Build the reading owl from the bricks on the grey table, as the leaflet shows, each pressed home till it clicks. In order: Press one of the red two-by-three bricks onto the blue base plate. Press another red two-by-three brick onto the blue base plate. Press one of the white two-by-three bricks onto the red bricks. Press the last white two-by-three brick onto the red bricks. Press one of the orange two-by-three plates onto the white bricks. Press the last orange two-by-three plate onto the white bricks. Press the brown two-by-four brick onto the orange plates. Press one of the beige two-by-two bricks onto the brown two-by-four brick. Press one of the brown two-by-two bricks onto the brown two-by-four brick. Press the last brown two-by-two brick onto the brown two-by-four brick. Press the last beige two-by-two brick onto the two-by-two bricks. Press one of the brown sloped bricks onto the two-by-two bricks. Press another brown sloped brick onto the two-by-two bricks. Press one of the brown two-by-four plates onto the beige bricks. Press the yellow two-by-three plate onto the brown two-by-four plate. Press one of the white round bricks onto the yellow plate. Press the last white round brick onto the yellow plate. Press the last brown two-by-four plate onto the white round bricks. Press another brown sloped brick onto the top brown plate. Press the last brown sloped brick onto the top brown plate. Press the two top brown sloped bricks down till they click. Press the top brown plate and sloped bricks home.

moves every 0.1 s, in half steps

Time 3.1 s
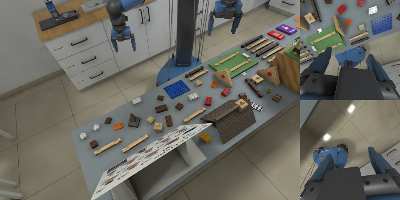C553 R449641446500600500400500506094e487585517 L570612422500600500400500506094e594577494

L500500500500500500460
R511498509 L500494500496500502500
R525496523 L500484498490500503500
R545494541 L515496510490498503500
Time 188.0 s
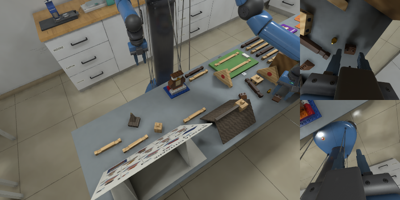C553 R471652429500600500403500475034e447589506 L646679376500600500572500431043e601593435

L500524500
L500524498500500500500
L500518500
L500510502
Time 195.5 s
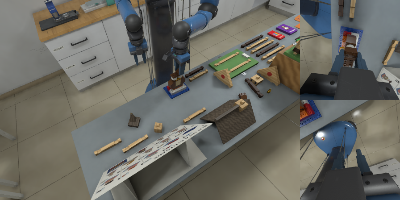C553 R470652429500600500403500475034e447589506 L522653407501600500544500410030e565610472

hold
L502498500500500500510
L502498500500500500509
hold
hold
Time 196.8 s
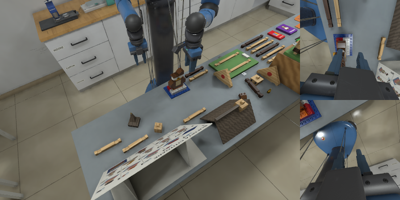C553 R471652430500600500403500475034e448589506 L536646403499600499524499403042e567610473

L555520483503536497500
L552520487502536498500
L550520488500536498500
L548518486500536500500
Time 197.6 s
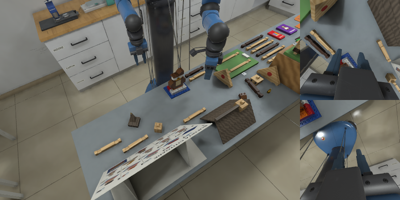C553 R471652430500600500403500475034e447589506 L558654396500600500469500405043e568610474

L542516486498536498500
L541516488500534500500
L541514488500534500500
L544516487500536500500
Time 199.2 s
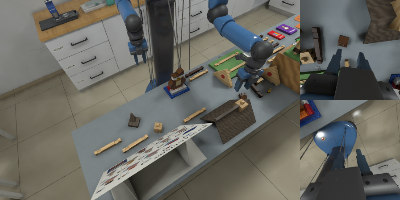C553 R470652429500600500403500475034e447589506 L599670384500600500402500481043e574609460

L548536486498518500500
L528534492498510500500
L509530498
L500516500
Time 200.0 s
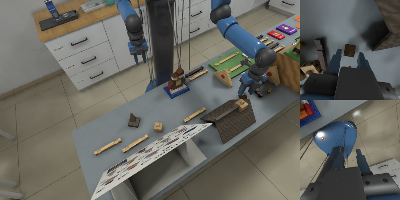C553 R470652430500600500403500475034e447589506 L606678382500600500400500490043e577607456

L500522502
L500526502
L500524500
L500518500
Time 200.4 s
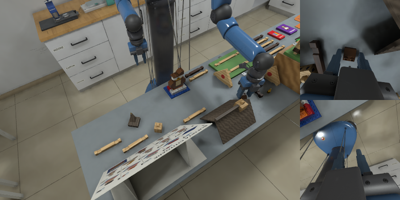C553 R470652429500600500403500475034e447589506 L606684382500600500400500490043e577607455

L500510500
L500504500
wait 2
L500498500500500500460
L500500500500500500460
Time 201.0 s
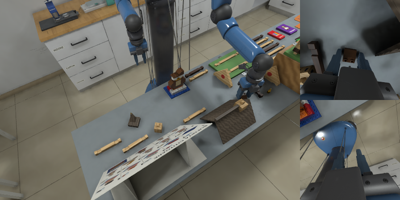C553 R470652429500600500403500475034e447589506 L606685382500600500400500490043e578607455

L500500500500500500460
L500500500500500500460
hold
hold
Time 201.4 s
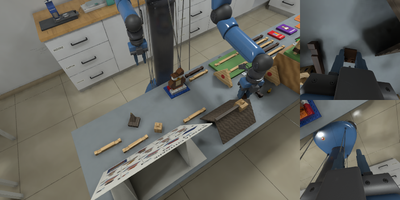C553 R470652429500600500403500475034e447589506 L606685382500600500400500490030e578607455

L500496500
L491480502500496500500
L478464506500492500500
L453454510500482500500
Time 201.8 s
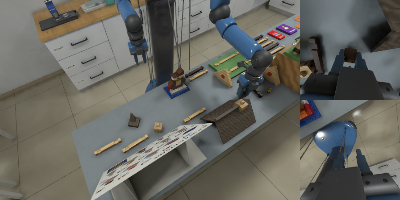C553 R471652429500600500403500475034e447589506 L603680383500600500401500485030e576608457

L433452514502470500500
L429458517502464500500
L431462516500464500500
L437466515500464500500
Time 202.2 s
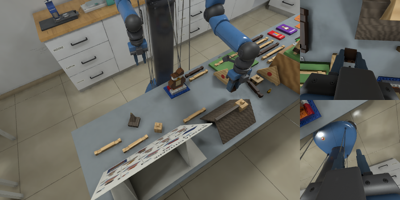C553 R470652430500600500403500475034e447589506 L589671386501600500407501463030e571609464

L442470514500464502500
L446474513500464502500
L446474511502462500500
L448474511502462500500
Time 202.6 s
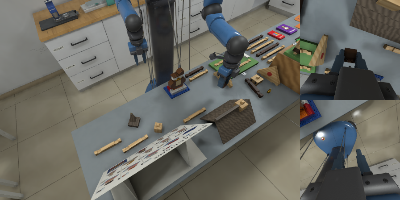C553 R471652430500600500403500475034e447589506 L575664389501600500424501435030e569610468

L450474512500464500500
L450474512500464502500
L451474510500464502500
L453476510500462500500
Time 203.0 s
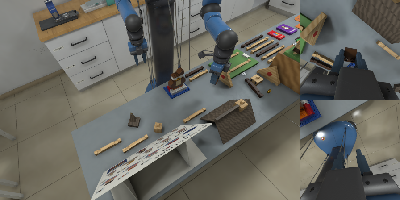C553 R470652430500600500403500475034e447589506 L564658392500600500445500417030e568610471

L452476512500462500500
L452476512500464500500
L453476510500464500500
L451474510500464502500
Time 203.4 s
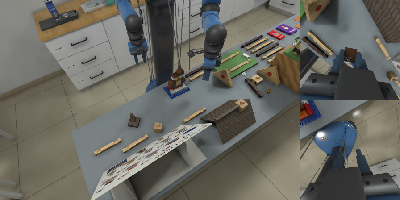C553 R470652430500600500403500475034e447589506 L553653394501600500470500405030e568610471

L451474510500464502500
L450474512502462500500
L448474511500462500500
L446474511498464502500
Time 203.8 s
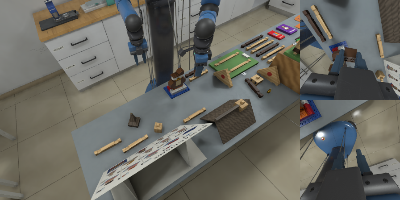C553 R470652429500600500403500475034e447589506 L542647397500600499498499400030e566610470

L445474511495464503500
L442472512492464507500
L438472511492464507500
L430476514494466507500
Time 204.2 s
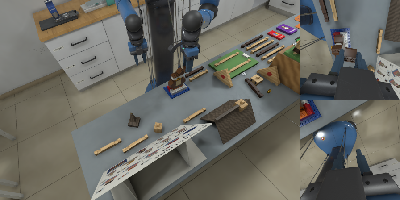C553 R471652430500600500403500475034e447589506 L528641400498600494526495403030e565610470

L425482515496466507500
L435502515503470503500
L448520513509478498500
L472526508509488496500
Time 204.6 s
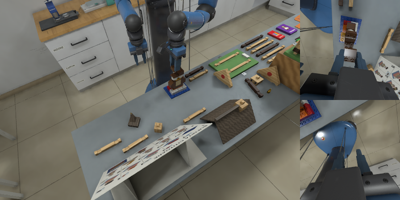C553 R470652430500600500403500475034e447589506 L515643403498600496544498410030e561609467

L493524505509496496500
L502514502
hold
hold
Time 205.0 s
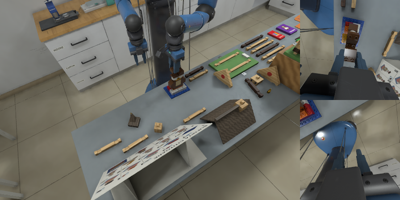C553 R471652429500600500403500475034e447589506 L515645403500600500545500411030e560609465

L500500500
hold
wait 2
L498502498
hold
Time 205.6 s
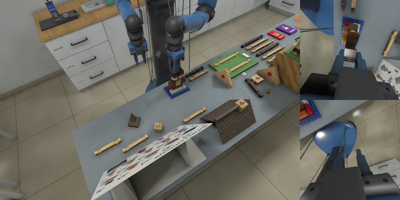C553 R470652429500600500403500475034e447589506 L515646403500600500545500411030e560609465

L500500500
hold
hold
L502508502
L503516503500500498500
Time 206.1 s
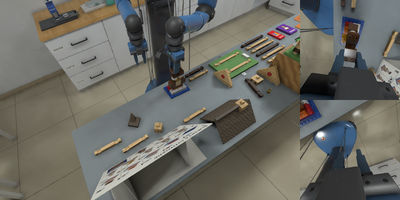C553 R470652429500600500403500475034e447589506 L515646403500600500545500411030e560609466

L503522503
L502522500
L502516500
L502508500
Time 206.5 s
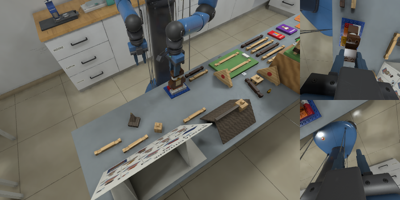C553 R470652429500600500403500475034e447589506 L516651403501600500545500411030e561609467

L502504500
L500504500
L500506500
L500508500
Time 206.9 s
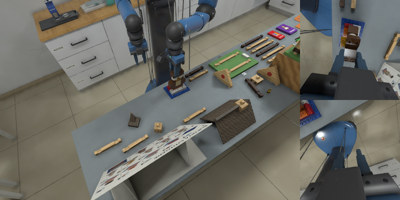C553 R471652430500600500403500475034e447589506 L516652403500600500545499411030e561609467

L500516500
L500524500
L500524500
L500528500
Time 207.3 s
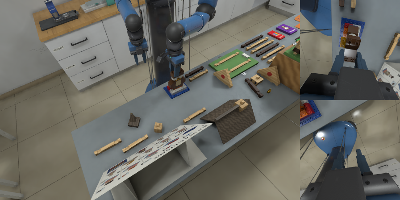C553 R471652430500600500403500475034e447589506 L515653403500600499545499411031e561609467

L502530502
L503526503
L503514503
L503502503
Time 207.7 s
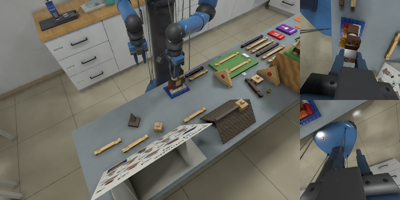C553 R470652430500600500403500475034e447589506 L515653403500600499544499410030e561610467

L503500503
L502498502
hold
hold
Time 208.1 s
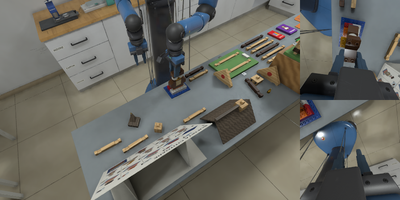C553 R470652429500600500403500475034e447589506 L516653403500600500545499411030e561610467

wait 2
L500500500500500500510
L500496500500500500506
L500476500
L500458500
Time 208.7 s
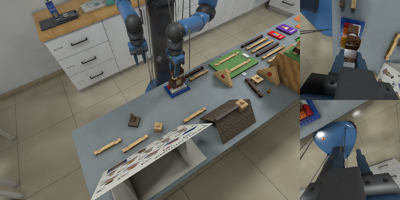C553 R471652429500600500403500475034e447589506 L516651403500600500545500411032e561610467

L502470500
L502490500
hold
hold
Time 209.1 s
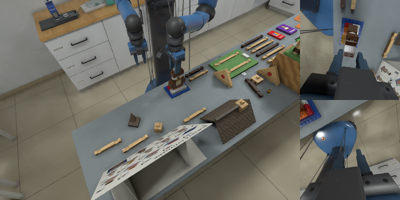C553 R470652430500600500403500475034e447589506 L516647403500600500545499411036e561609466

L500500500502500500476
hold
L500500500500500500500
hold
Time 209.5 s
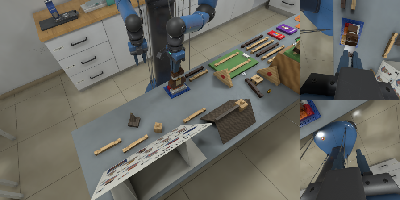C553 R470652429500600500403500475034e447589506 L516647403500600500545500411012e560609466

hold
L500504500
L500508500
L500510500
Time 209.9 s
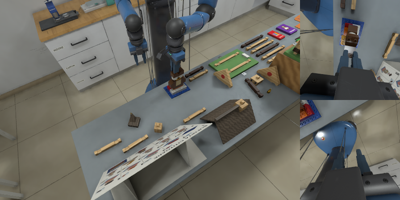C553 R470652430500600500403500475034e447589506 L516648403500600500545500411012e561609466

L500510500
L500512500
L502516502
L502522502
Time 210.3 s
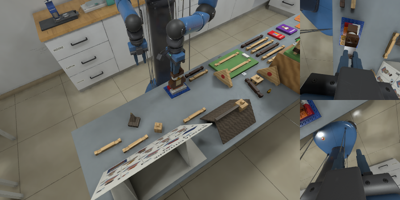C553 R470652430500600500403500475034e447589506 L516649403500600500545500411012e561609467

L502526502
L503528503
L505524505
L507508506
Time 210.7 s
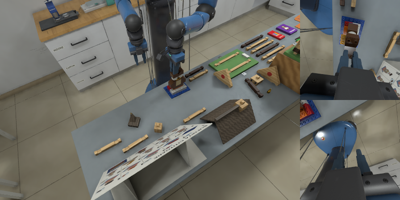C553 R470652430500600500403500475034e447589506 L515649403499600499545500411012e561609467

L507492506
L503490503
hold
hold
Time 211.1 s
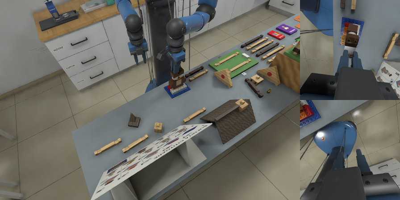C553 R471652429500600500403500475034e447589506 L516648404500600500545500411012e561610466

hold
L500490500500500500508
L502482500500500500526
L513486507
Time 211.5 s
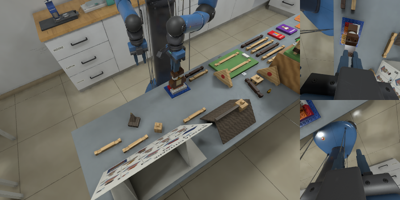C553 R470652429500600500403500475034e447589506 L516646404500600500545500411012e561609466

L521496515500506500500
L516500512500544500500
L507500506500582500500
L500498500500598500500
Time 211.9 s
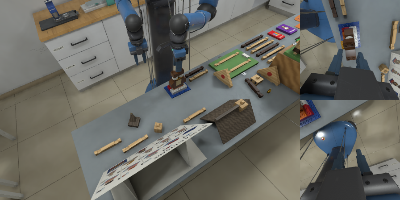C553 R471652430500600500403500475034e447589506 L519645406500600500504500400038e563610469

L498500498500602500500
L500500500502604500500
L500500500502604500500
L500500500500602500500
